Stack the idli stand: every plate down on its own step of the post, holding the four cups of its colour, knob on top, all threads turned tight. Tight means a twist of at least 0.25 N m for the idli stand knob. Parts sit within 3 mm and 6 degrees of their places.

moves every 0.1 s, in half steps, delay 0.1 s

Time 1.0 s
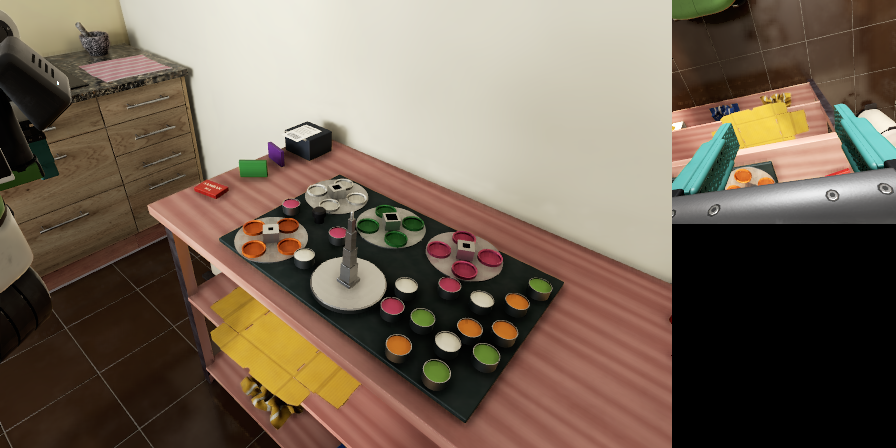C537 R363601428500600500427500568094e327557355

hold
R500496500
R500484500e500484500
R500468500e500468500
R500456500e500458500
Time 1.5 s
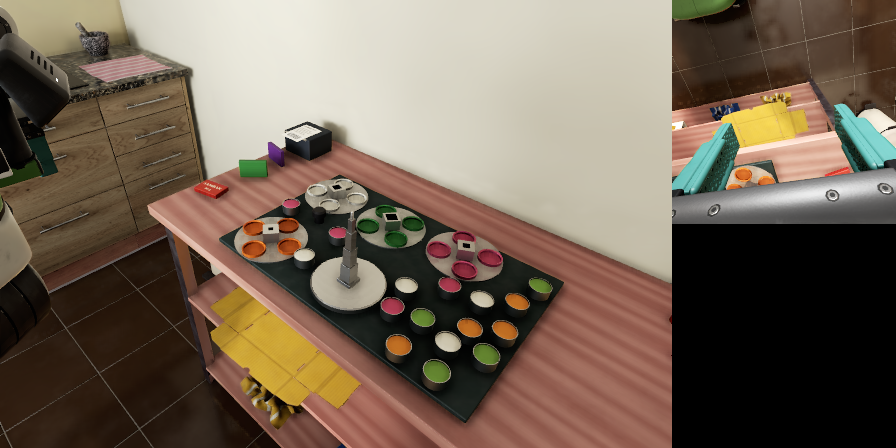C537 R363599428500600500427500568094e327556355

R500448500e502454501
R501448498e502454501
R501456498e500458500
R500460500e500460500
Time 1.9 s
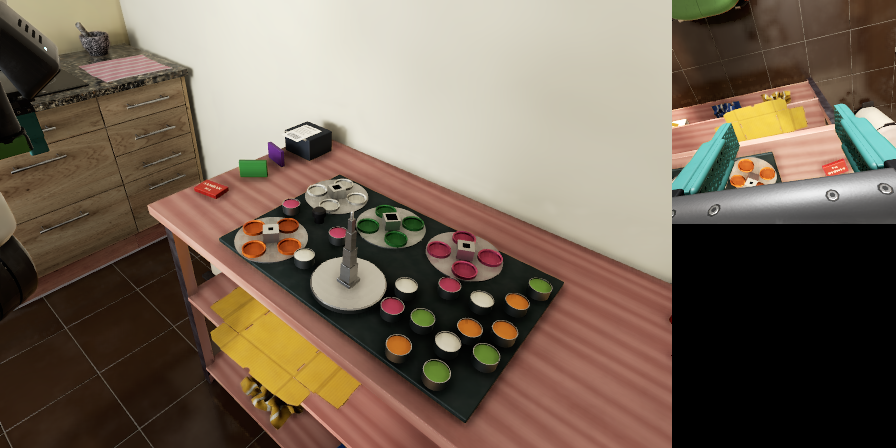C537 R363588428500600500427500568094e327546355

R500460500e500460500
R500462500e500460500
R500462500e500460500
R500460500e500460500
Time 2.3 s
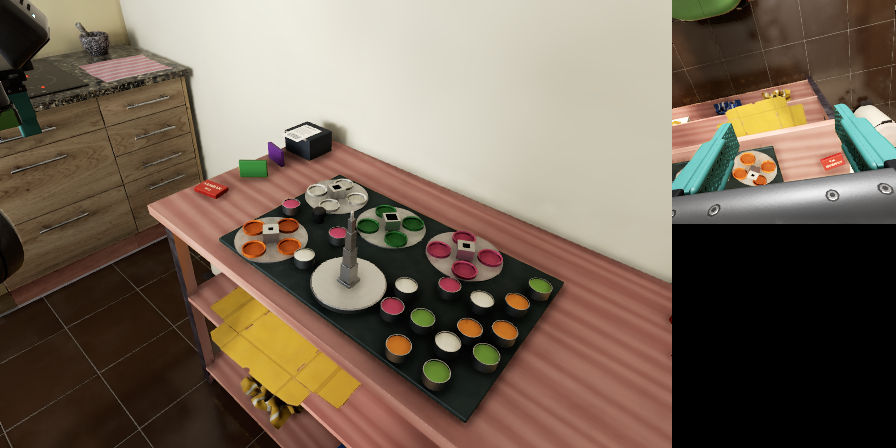C537 R363580428500600500427500568094e327537355

R501458498e500460500
R501464498e498464499
R500476500e498470499
Re498484499
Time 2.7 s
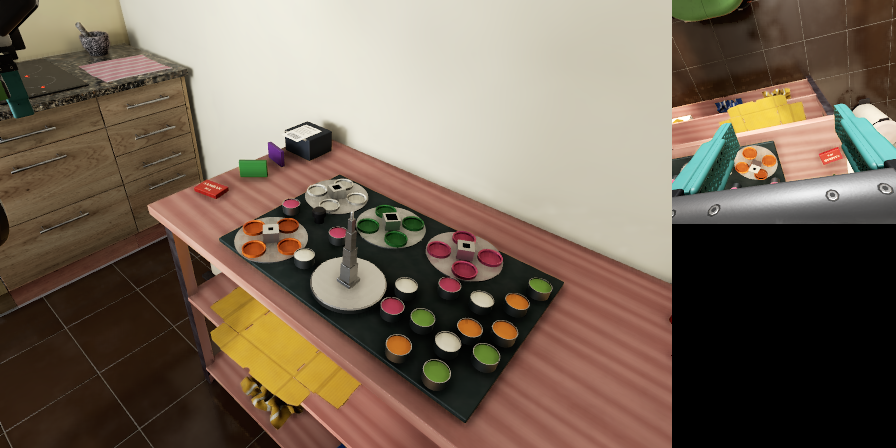C537 R363572428500600500427500568094e327529355

hold
hold
hold
hold
hold
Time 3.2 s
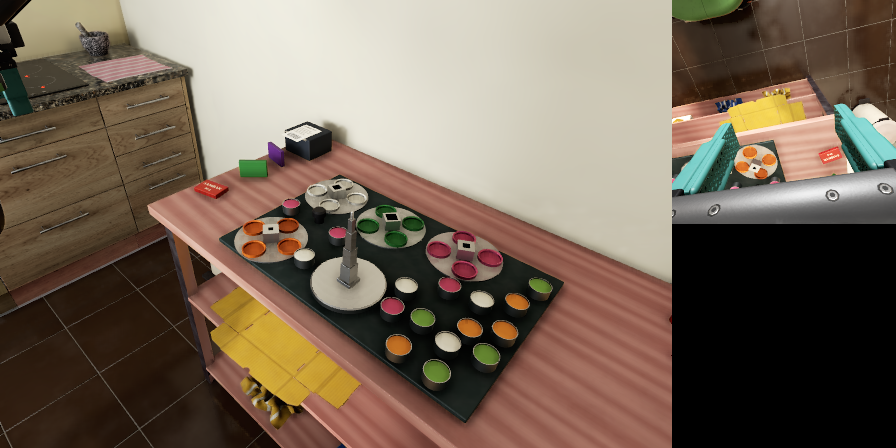C537 R363571428500600500427500568094e327527355

B504500500
B511499500
B518499500
B524499500
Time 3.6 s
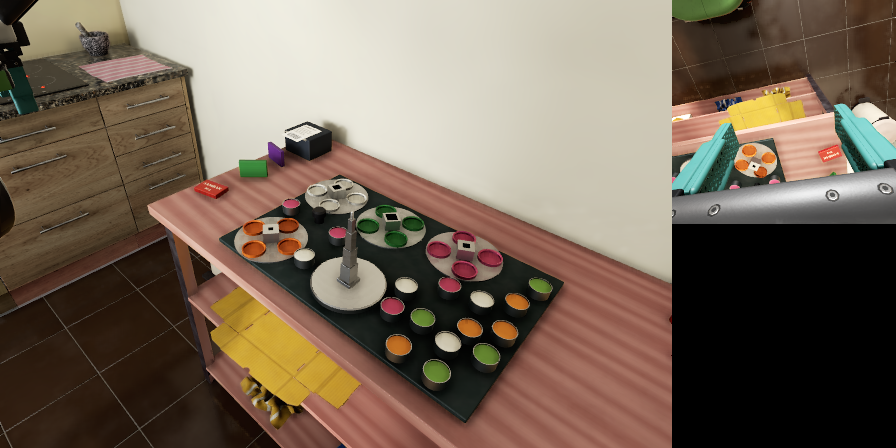C537 R365571430500600500427500568094e329527356

B529499500
B533498500
B537498500
B540498500
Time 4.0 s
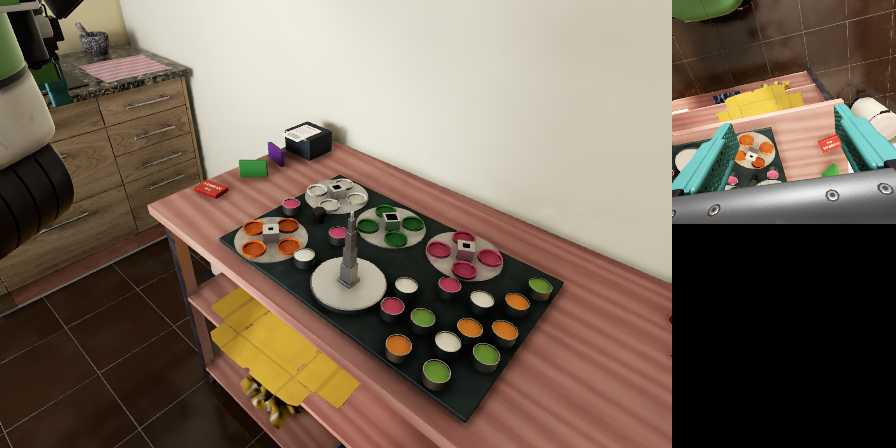C537 R375571440500600500427500568094e338527365

B541498500
B540498500
B539498500
B537498500
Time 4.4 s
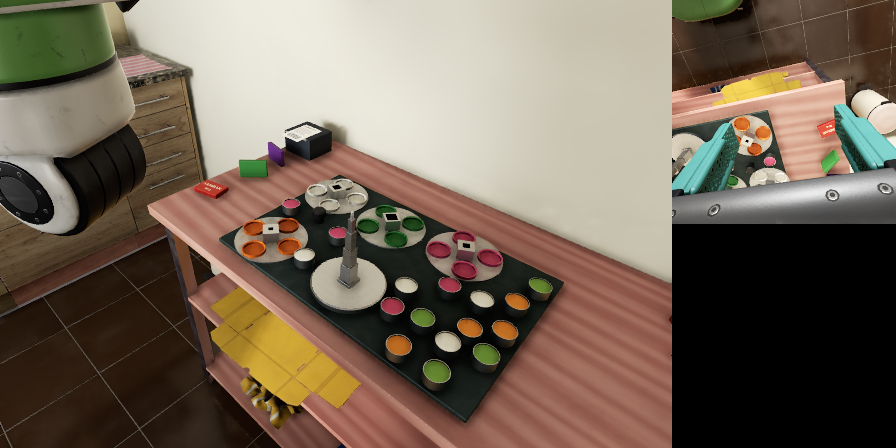C537 R388571452500600500427500568094e351527378

B533498500
B528498500
B522499500
B516499500
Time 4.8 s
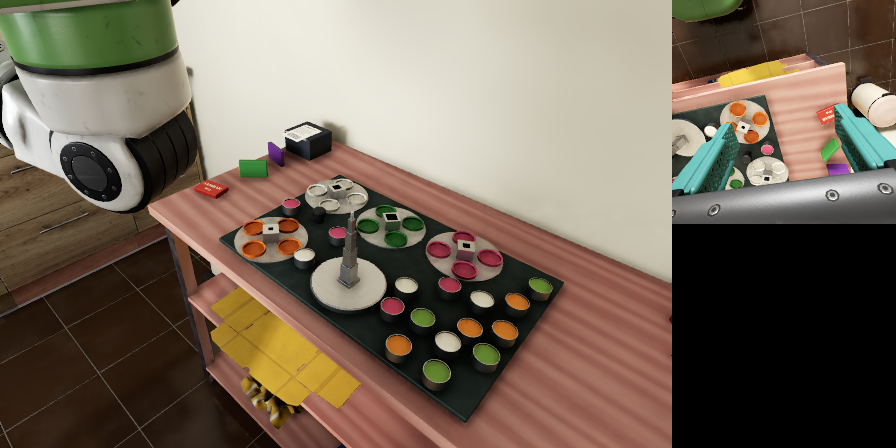C537 R398571461500600500427500568094e362527388

B509500500
hold
hold
hold
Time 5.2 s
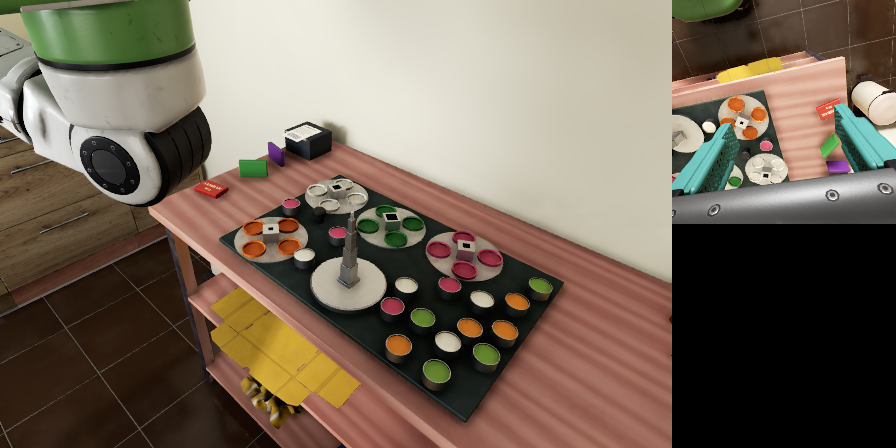C537 R401571465500600500427500568094e365527391

hold
hold
hold
Re497516505
Re493540512
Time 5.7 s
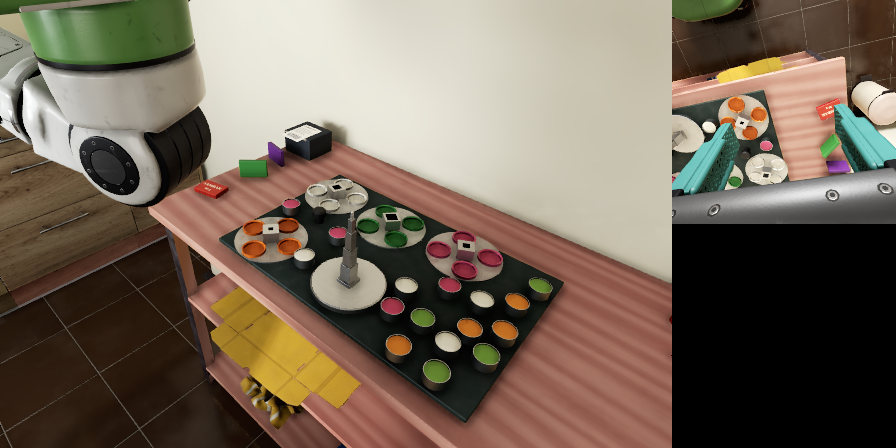C537 R401571464500600500427500568094e365527391

Re494552519
Re495554520
Re498550520
R509510500
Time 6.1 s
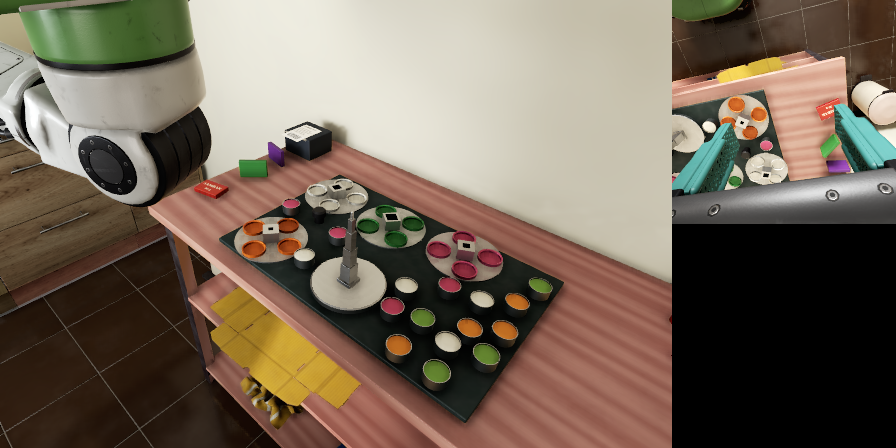C537 R401571464500600500427500568094e364537395

R521522500500498500500e501500503
R541544500500496500500e503496506
R558562499500496500500
R573576498500496500500
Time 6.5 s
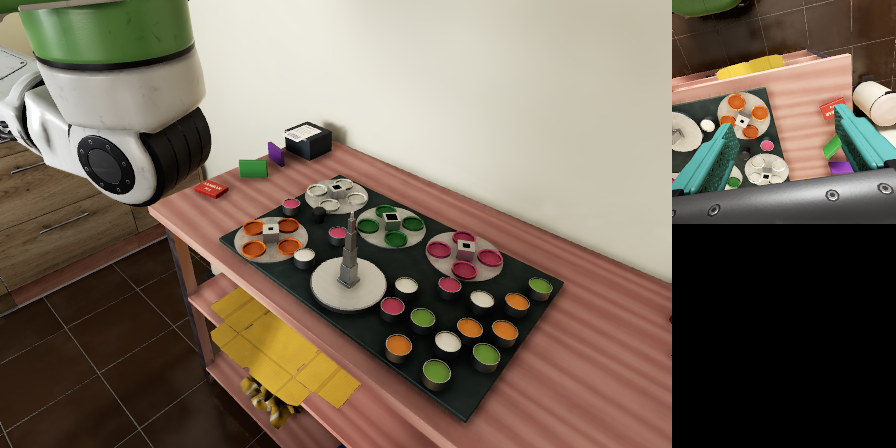C537 R407578465500600500426500567094e364540397

R579576494500496500500
R585572488500496500500e517536539
R590564484500496500500e520528541
R592554476500494500500e522526542
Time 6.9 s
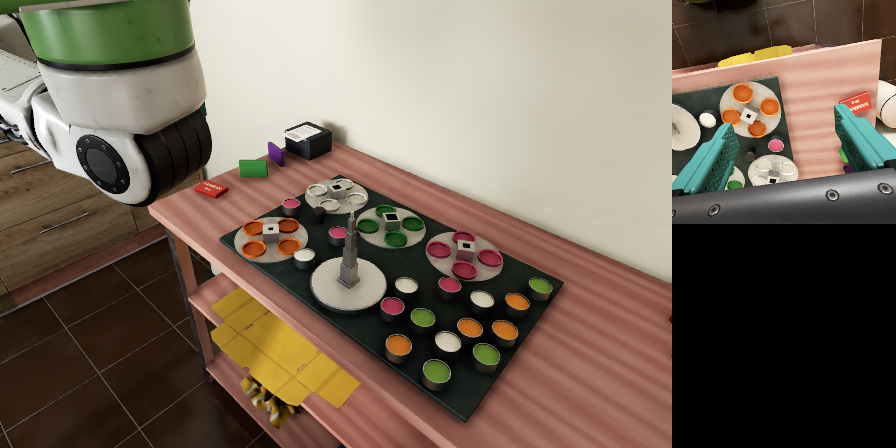C537 R424594463500600500424500565094e366548404

R596548469e526526547
R600538462501496498500e531520550
R601528456501496498500e538514554
R598518452500496500500e544506560
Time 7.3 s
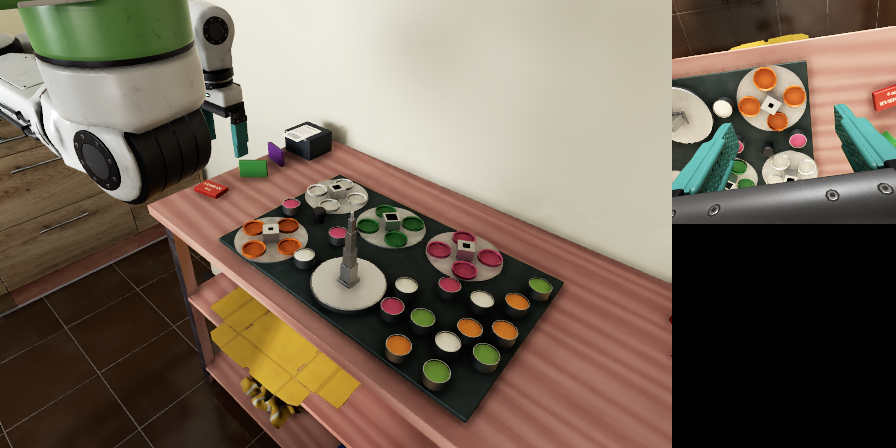C537 R445604456500600500421500562094e372553414

R599508448498496499500e554518563
R598504445498494499500e564552566
R598502445e576568569
R597502442500496500500e592560568
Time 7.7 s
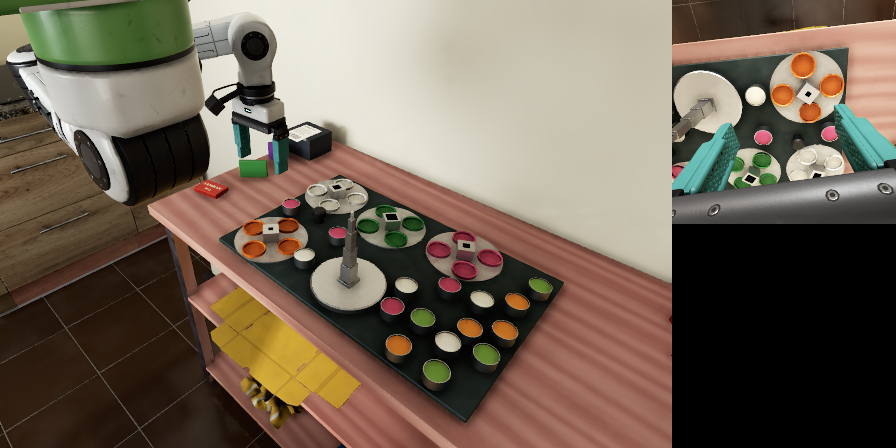C537 R466606445500600500419500559094e384559428

R597502442500494500500e596530566
R596500444
R590500447500496500500
R570500457500496500500
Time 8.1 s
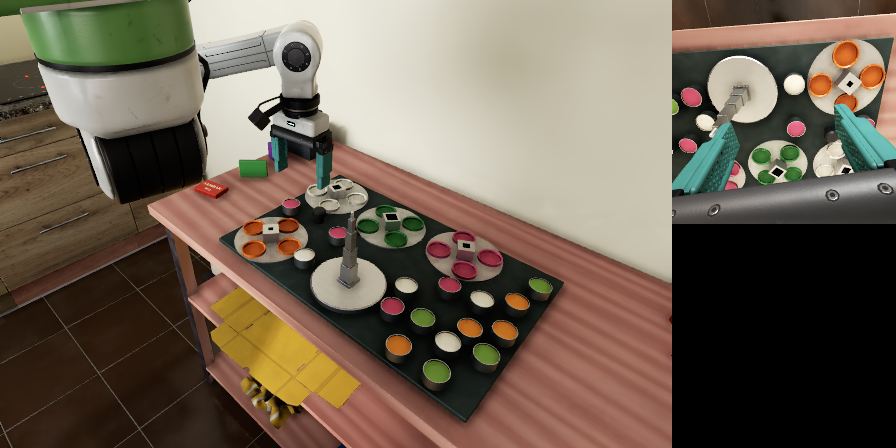C537 R487606433500600500417500557094e404566442

R546500471
R524500486498498499500
hold
hold
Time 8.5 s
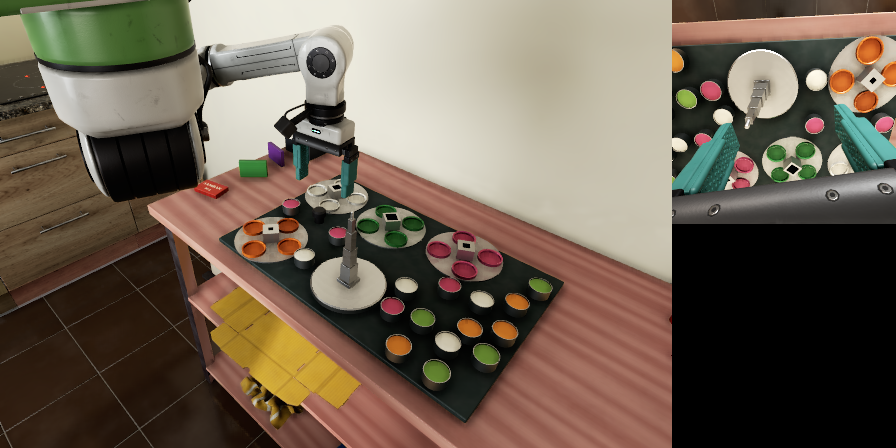C537 R495606428499600500416499555094e418566448

hold
R509506512505494496460
R525514525511486493460
R543528545517480491460e519498506
R557540562519476490500e526490510
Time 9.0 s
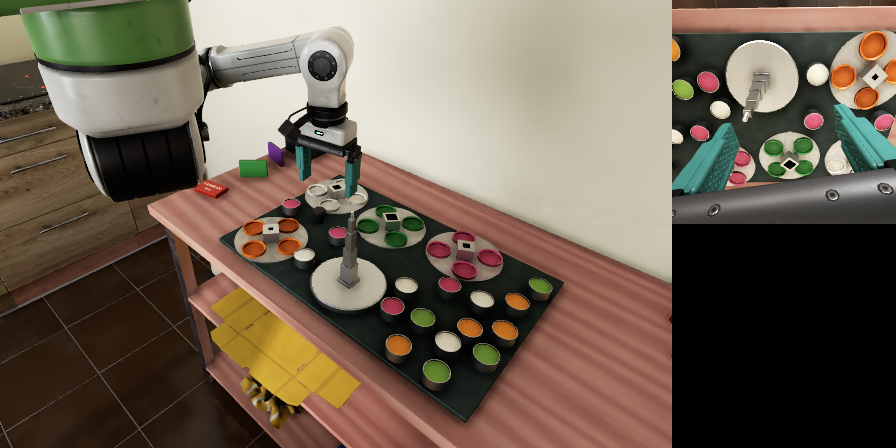C537 R498608430502600503414500551094e419567448

R564548573522474490464e540498511
R565552576524472491500e547514511
R566556574526472491500e554520510
R564560573526474491500
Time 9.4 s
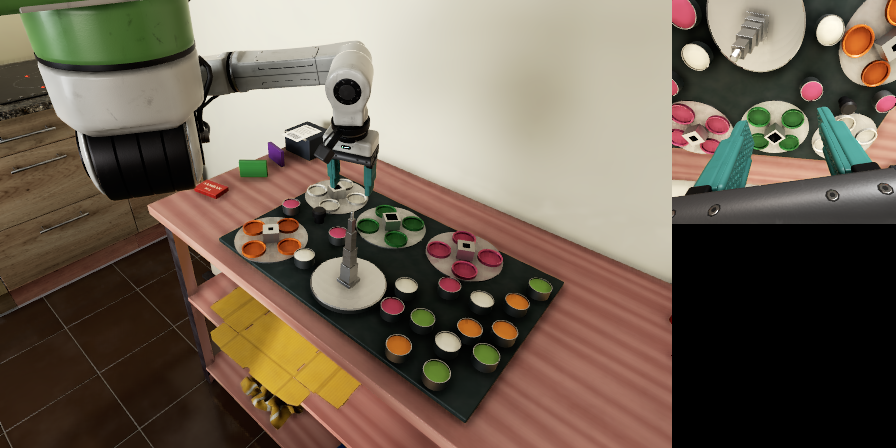C537 R511618445506598519406500533059e427567450

R561562571525474493500
R559564570525472496500
R558568568525472496500e573530500
R556572564527474497500e575530497
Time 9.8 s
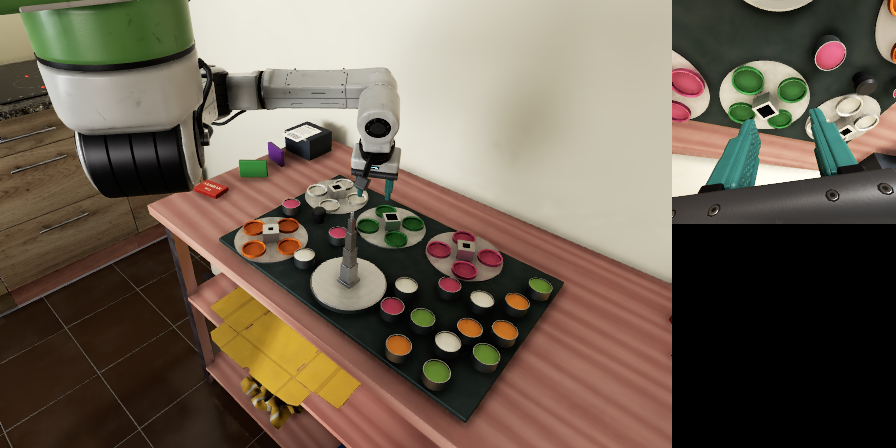C537 R524631460505593538401499514050e440573452

R551570561526474499500e578534492
R545566555525474500500e579534487
R534550542521478500500e565526486
R522532526516484500500
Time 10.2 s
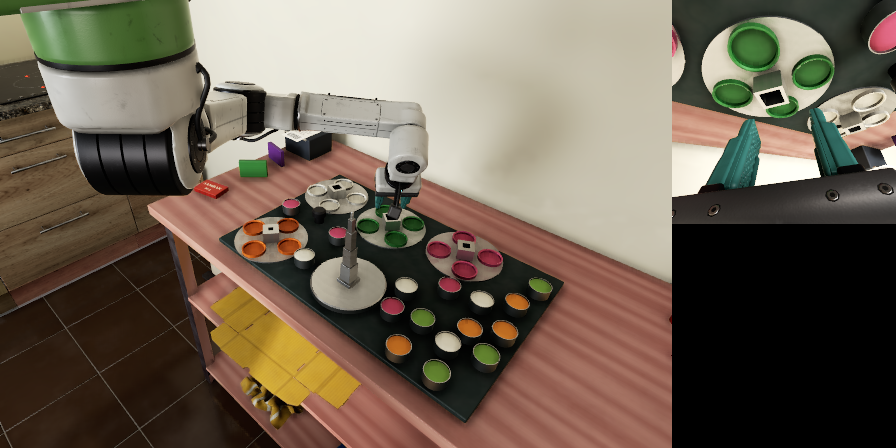C537 R535646473496584554400499494050e456580450

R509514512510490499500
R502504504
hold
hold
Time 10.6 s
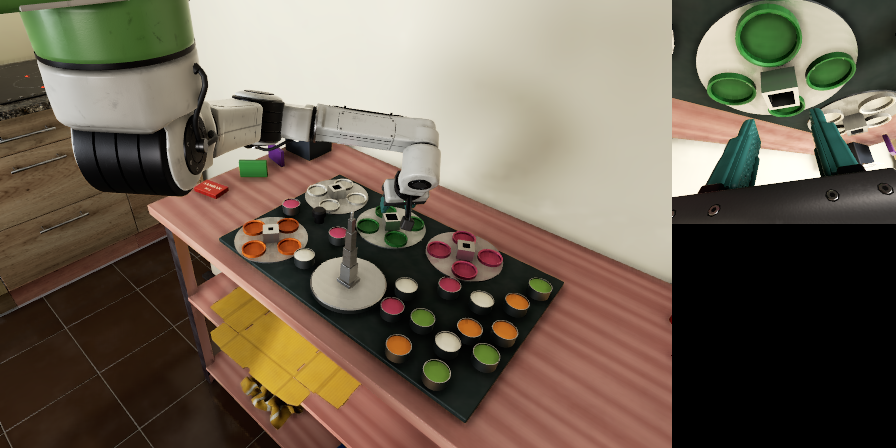C537 R538651477492580560401500485050e462582448

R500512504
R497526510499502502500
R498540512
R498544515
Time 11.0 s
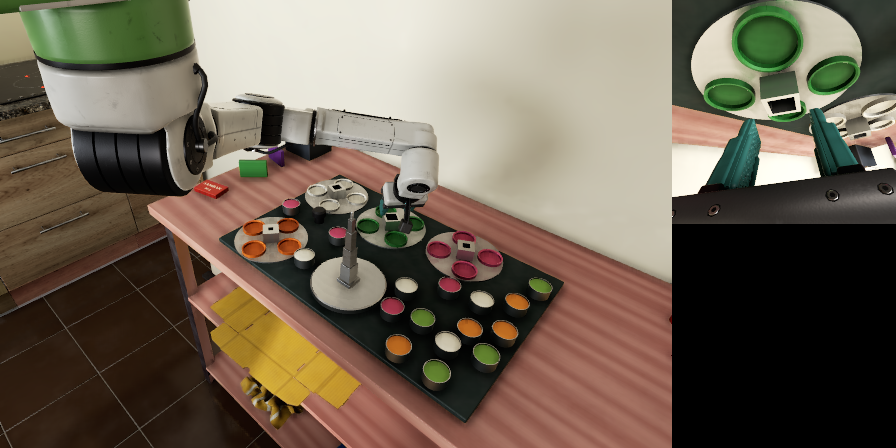C537 R537654479492580559401500486050e462584448

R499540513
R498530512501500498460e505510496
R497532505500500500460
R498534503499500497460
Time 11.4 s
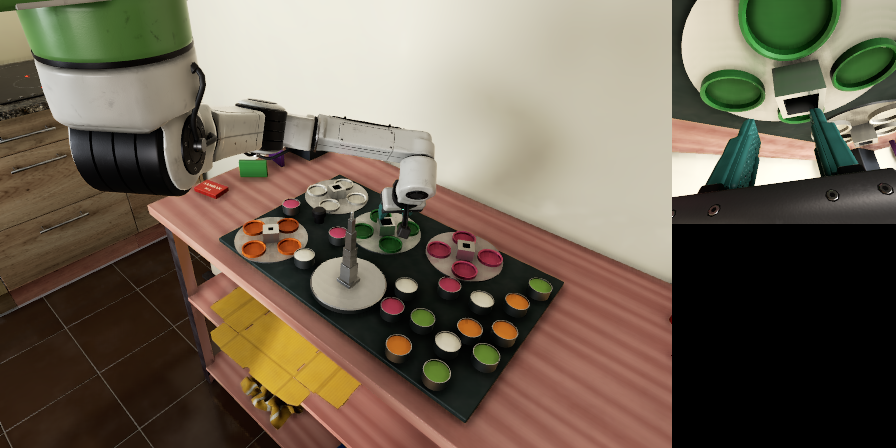C537 R537659481490579560401498486050e464586447

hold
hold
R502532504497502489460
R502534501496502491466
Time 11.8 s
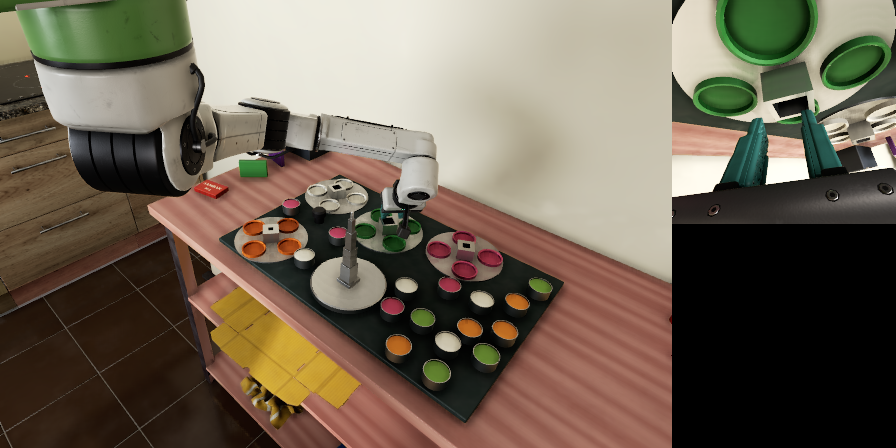C537 R537659481488579561401496486034e465586447

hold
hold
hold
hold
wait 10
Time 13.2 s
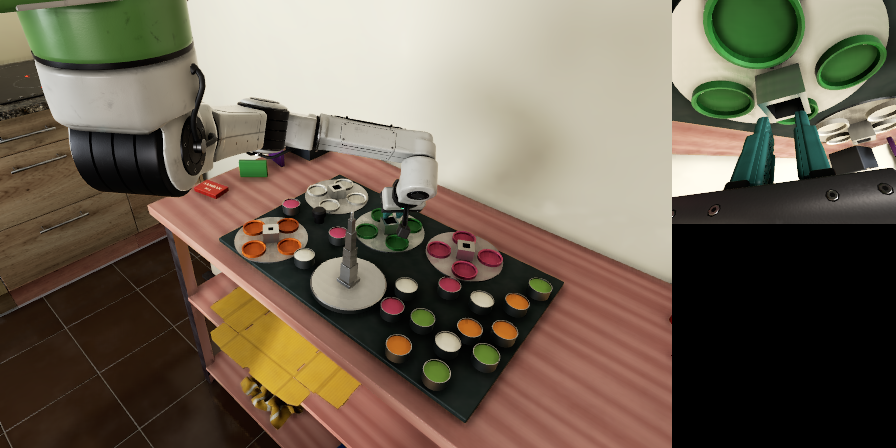C537 R537659482489579561401497486023e465586447

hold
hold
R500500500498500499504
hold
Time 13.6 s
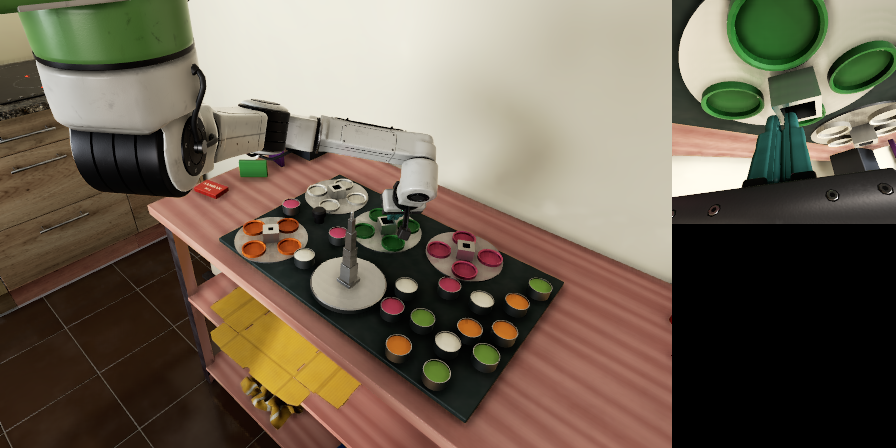C537 R537660481489579560401497486004e465586447

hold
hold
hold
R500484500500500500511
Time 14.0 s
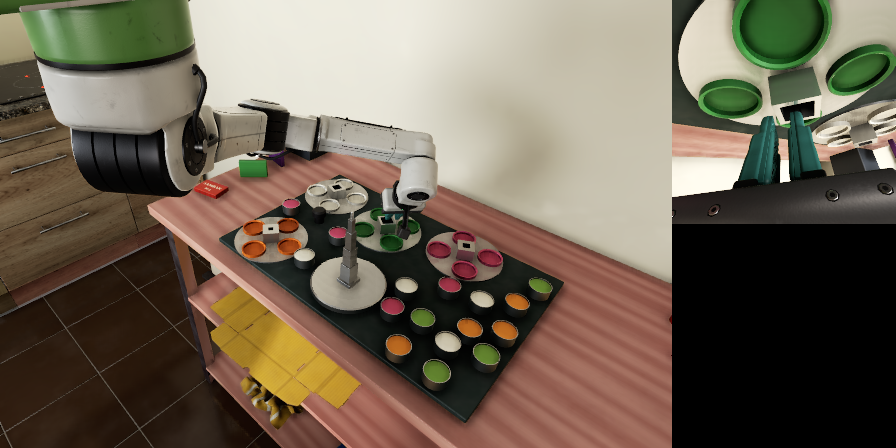C537 R537659482489579560401497486014e465586447

R501468498500500500535
R498462492500498500500
R491466483500496500500
R485476473500496500500e490488506
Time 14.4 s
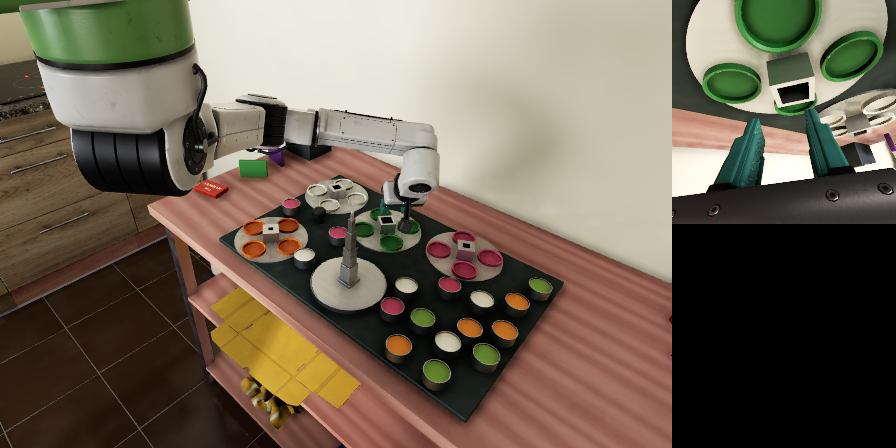C537 R537653480488579560401497485045e464584448

R486486469e488490505
R490494478
hold
hold
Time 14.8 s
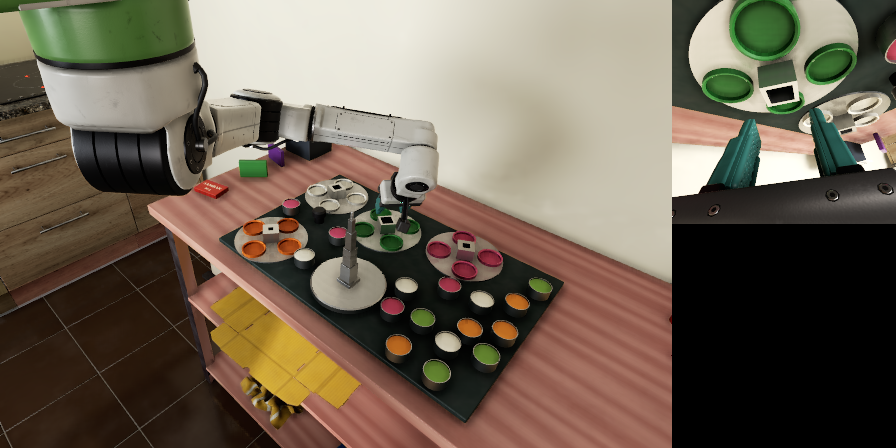C537 R534650475488579560401497484049e461582449

hold
R501512503500500496500
R500526504499500493500
R496540507
R496544507
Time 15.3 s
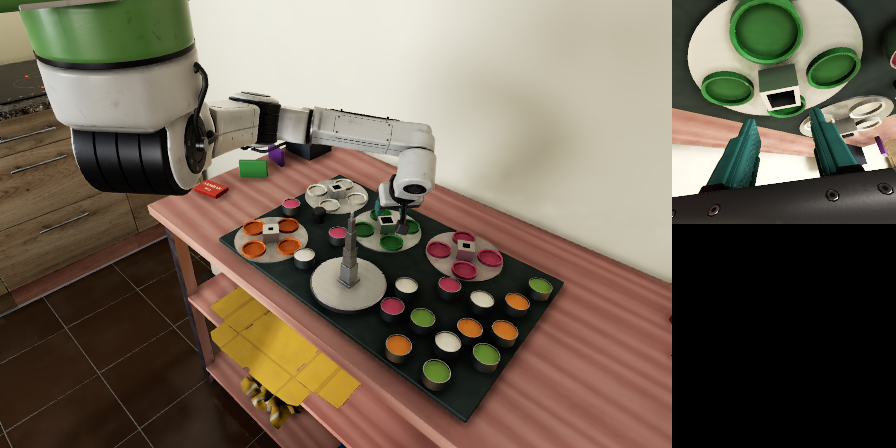C537 R534653476490580560401500484049e460584448

R498540508
R497532505500500500460
R498520503500500500460
R499510502500500500460
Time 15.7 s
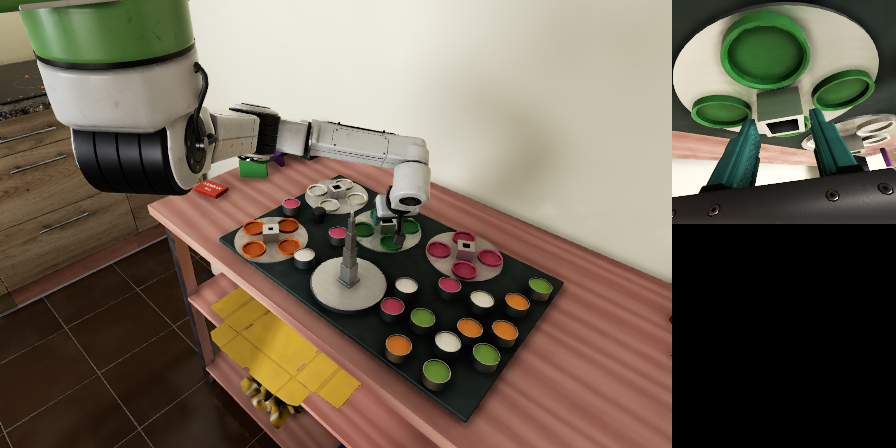C537 R534661478490580559401500484049e460589446

hold
R501500498500500500460
R501498498500500500461
hold
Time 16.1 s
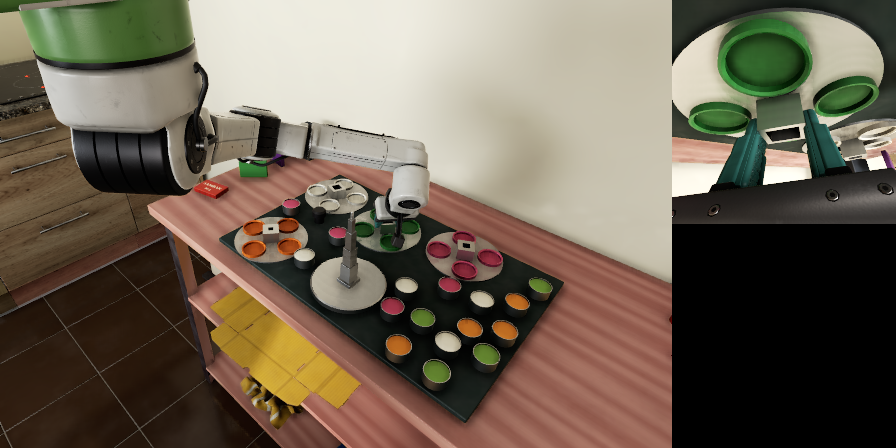C537 R533663478490580559401500484038e460589446

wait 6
R498498499
Re501492503
hold
hold
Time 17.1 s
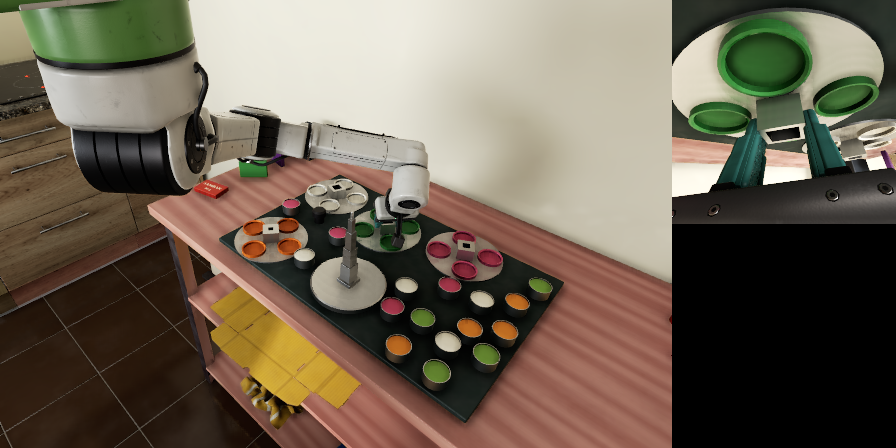C537 R533663478490580559401500484038e460589446

R500498500
R500496500
R500488500
R500478500500502500500
R501458498500516500500
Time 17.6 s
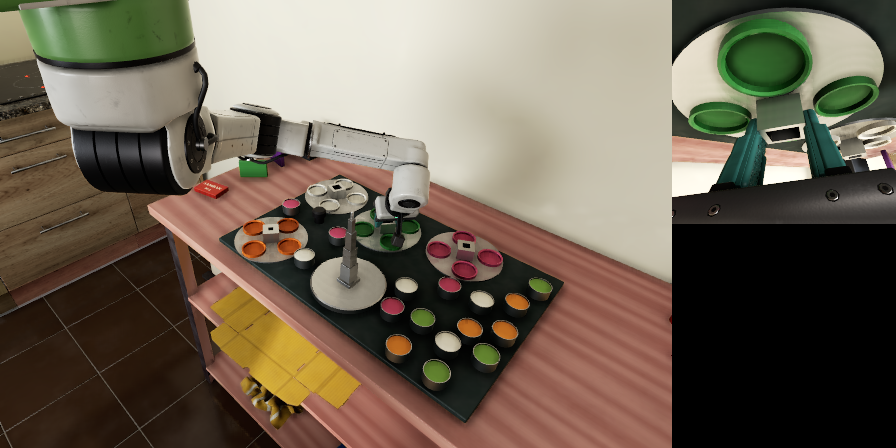C537 R533662478490580559401500484038e460588447

R504440498500530500500
R503426495500546500500e446446522
R505418491500558500500e434432522
R502416485500564500500e426428518
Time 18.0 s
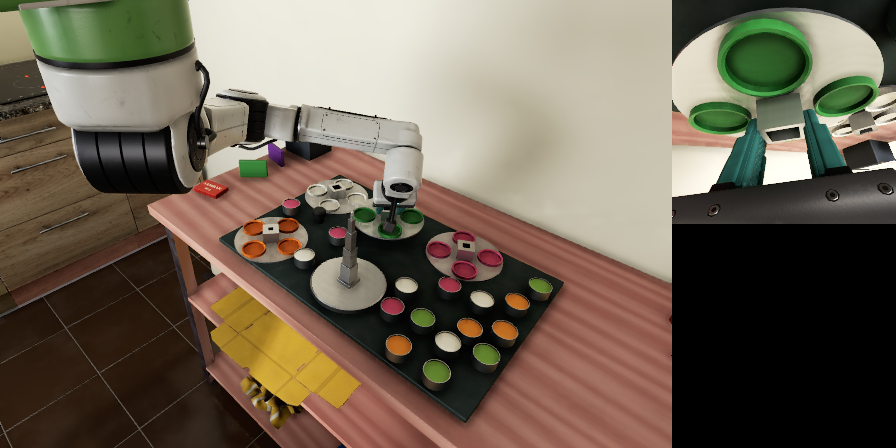C537 R534651477503580560400500505038e453581450

R498416478500566500500e421432510
R494420469500566500500e415452500
R489424462500566500500e409476490
R484428454500566500500e410498481
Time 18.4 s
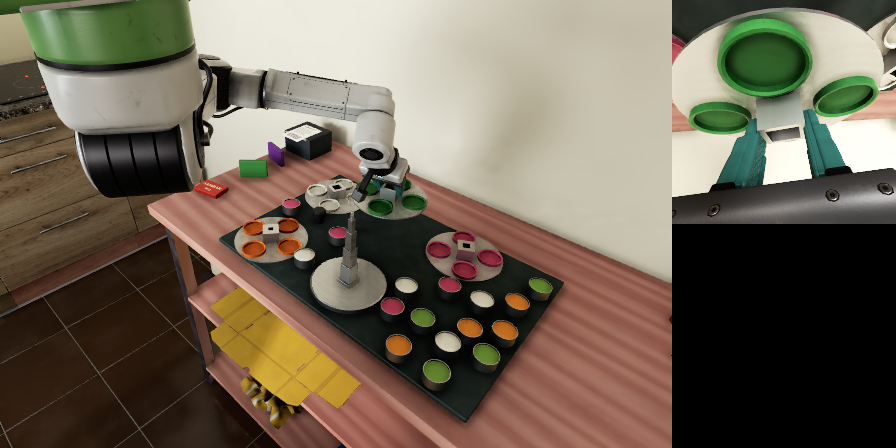C537 R534633473530580552414500550038e436567452

R480434447500564500500e413510476
R477440439499564497500e419508472
R475446435499566497500e428498473
R470452432500566500500e438512472
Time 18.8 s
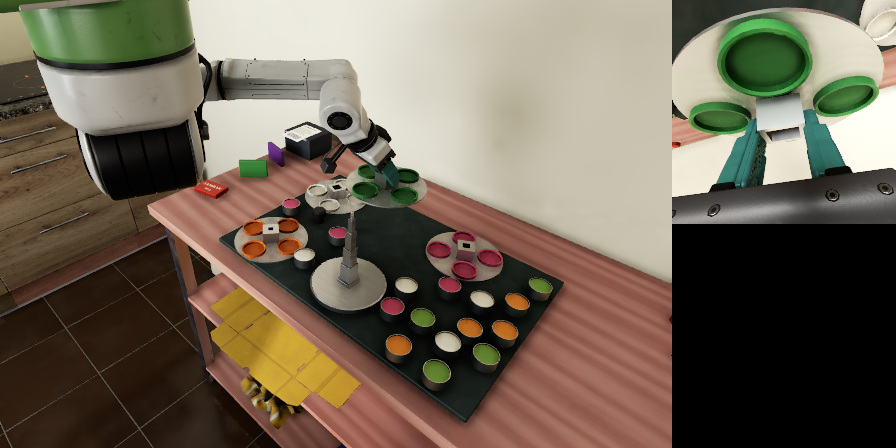C537 R530619461551580532447499585038e417567448

R467456428500566500500e447514472
R464462422498566499500e453512473
R462466421498566499500e458510476
R460476420498566499500e466516479
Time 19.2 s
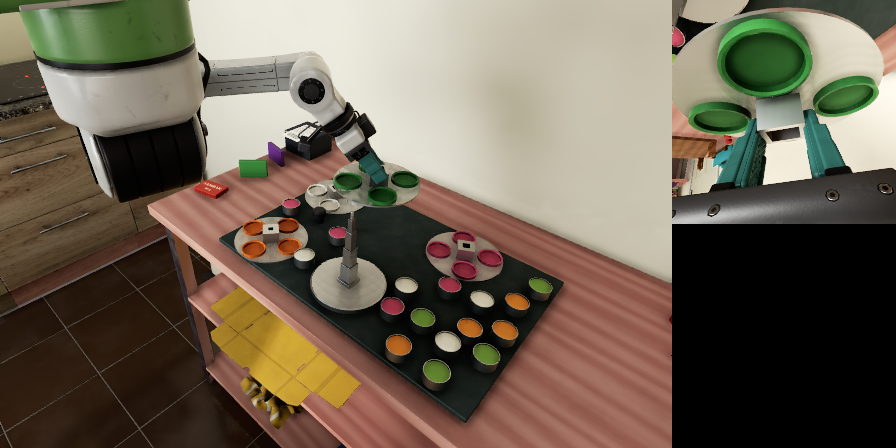C537 R523611448559580509487499599038e405568442

R458484421500566500500
R461496427500566500500
R466504439497564501500
R477512459497554501500
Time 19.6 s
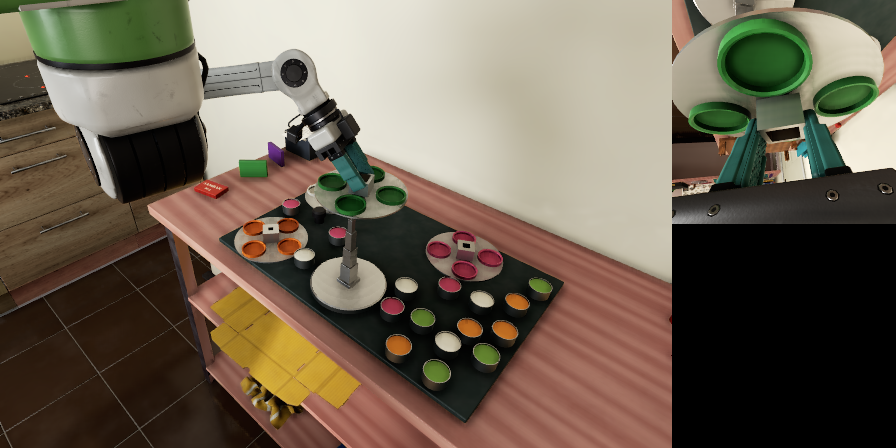C537 R514606430555580477540499592038e400572438

R488516477498540499500e518516505
R494512490500522500500
hold
hold
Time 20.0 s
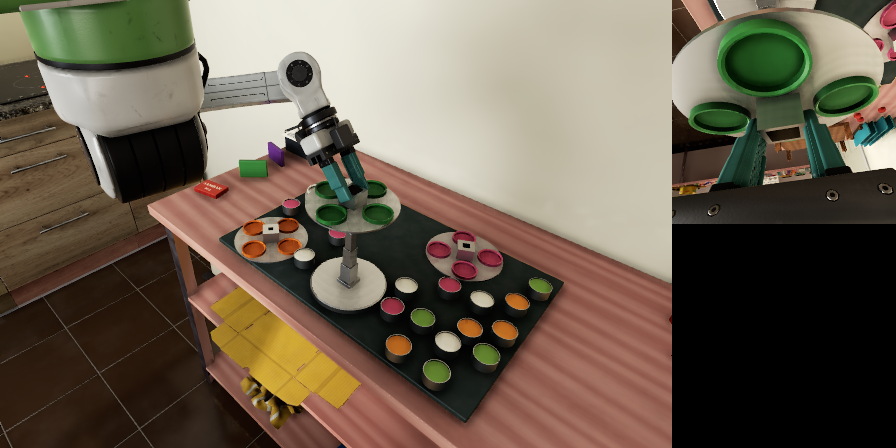C537 R510609424546580461565499576038e402576439

hold
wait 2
R502500501
hold
hold
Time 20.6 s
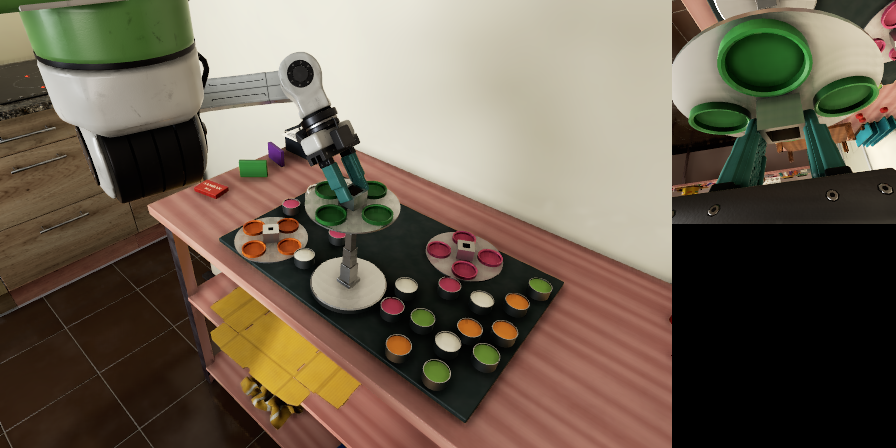C537 R510609424545580461566499575038e403576439

hold
R499508497
R499522497
R499540497
R500552500
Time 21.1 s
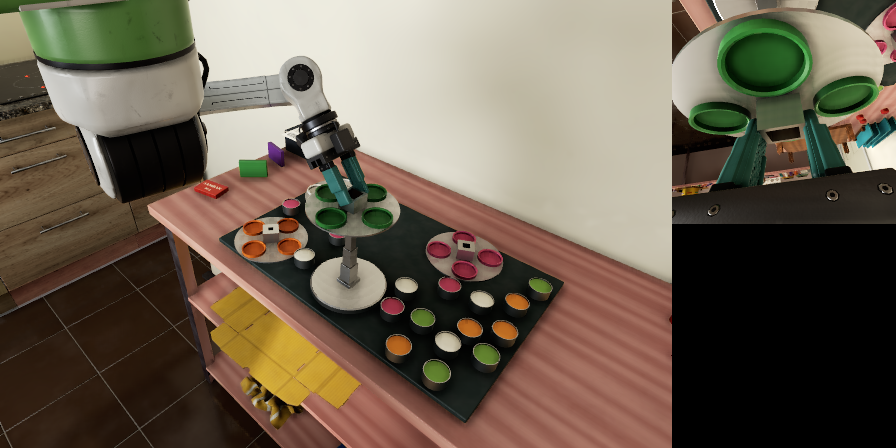C537 R510612424545580461566499575038e402577438

R500560500e498530487
R498562499e498528487
R497560501e499530486
R499560502e502536485
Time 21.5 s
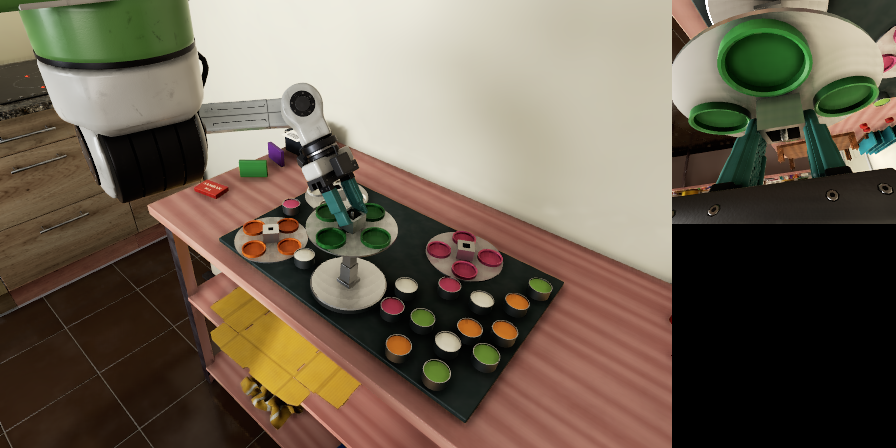C537 R510623424545580461566500575038e402584435

R500560500e505532487
R500560500e502528488
R500552500
R500542500
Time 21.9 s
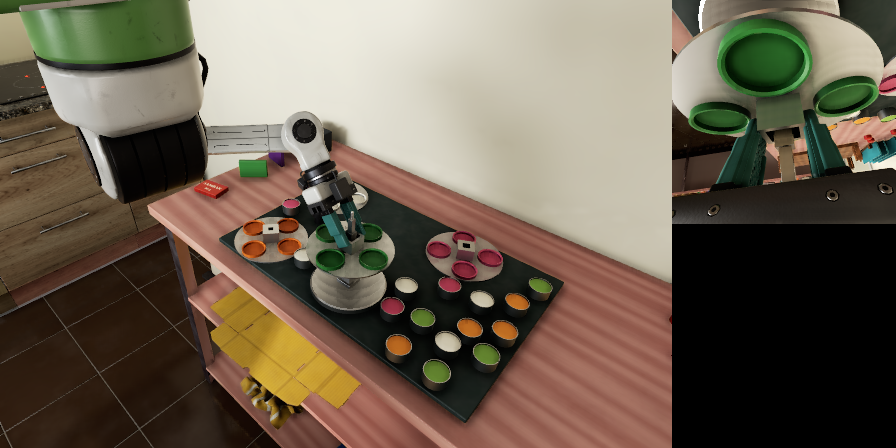C537 R510638424545580461566500575038e402591432

R500528500
R497518501
R498508499
hold
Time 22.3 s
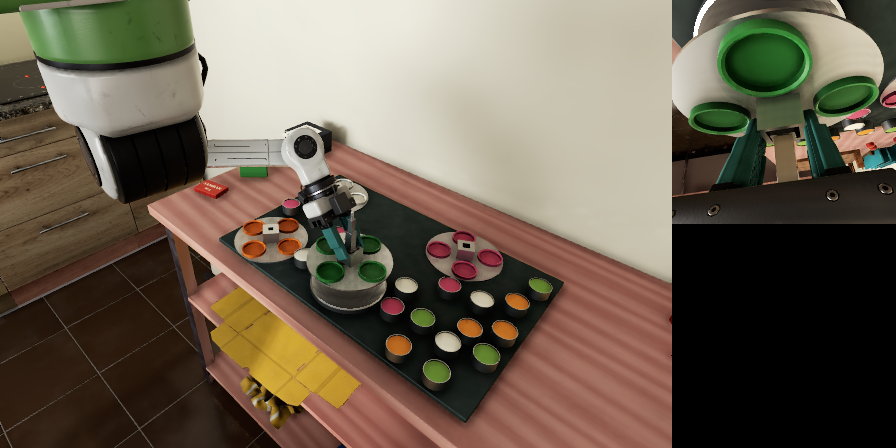C537 R510645424545580461566499575038e403595430

hold
hold
R500504500
R500508500498502499500
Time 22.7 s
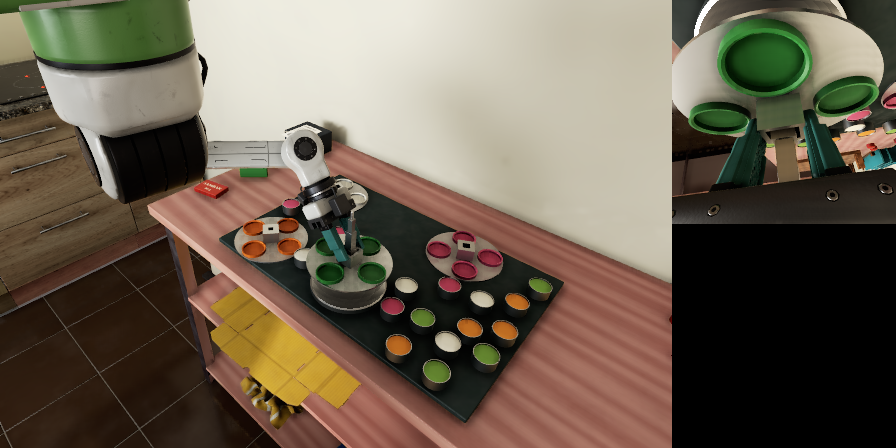C537 R510645424545580461566499575038e403595430

R500508500
R500504500500500500500
R500502500
hold
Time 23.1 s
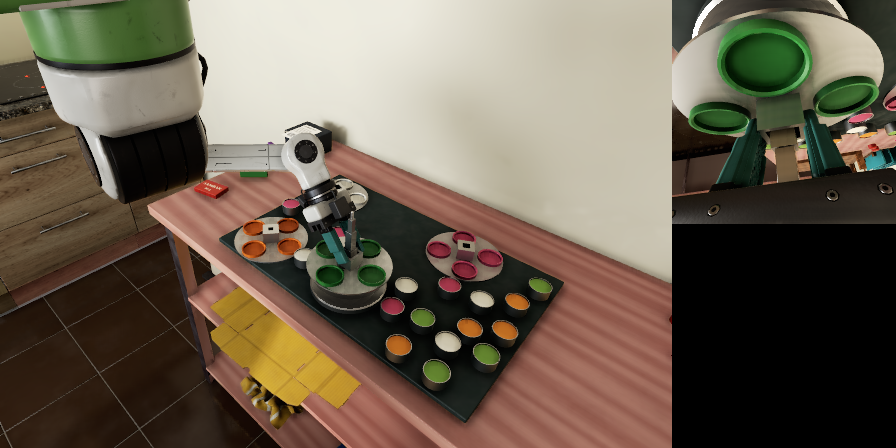C537 R510647424545580460566500575038e403597430

hold
hold
R500502500
R500508500
R500516500
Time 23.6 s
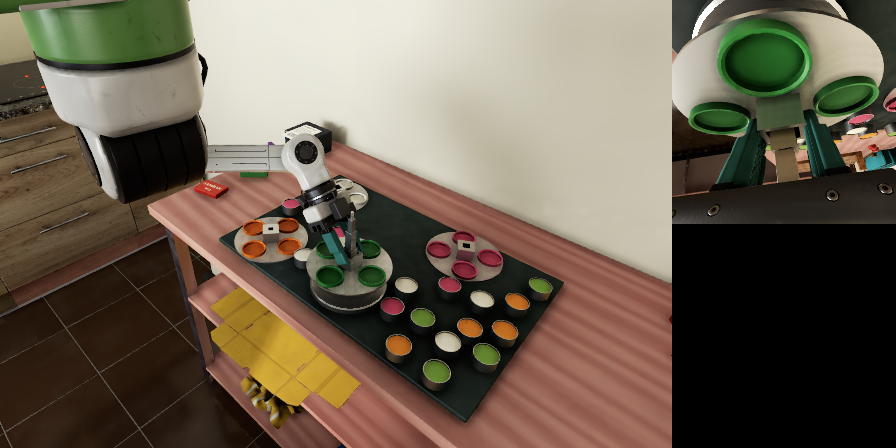C537 R510648424545580460566500575038e403597430

R500522500
R500526500
R500526500
R500522500
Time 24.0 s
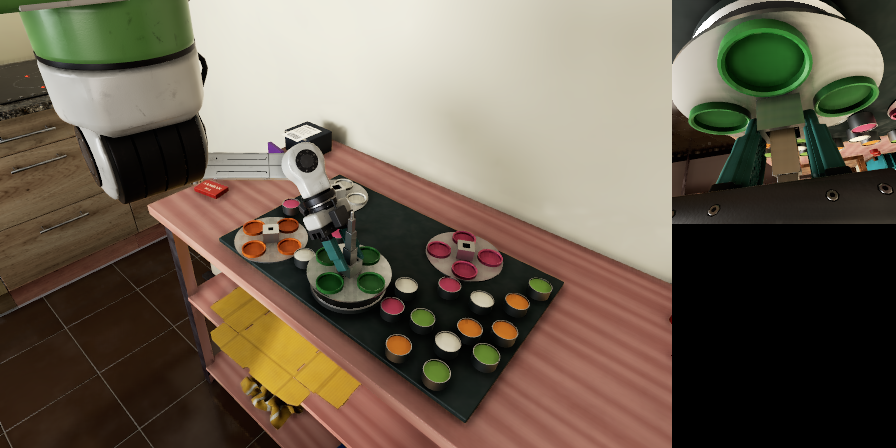C537 R510652424545580460566500575038e404599428

R500518500
R500512500e502500501
R500508500500500500510
R500504500
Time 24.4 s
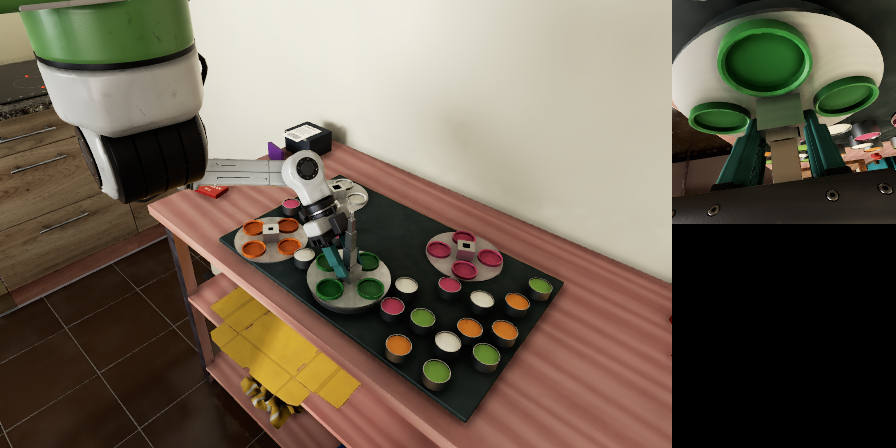C537 R510657424545580460566500575038e404601427

hold
hold
hold
hold
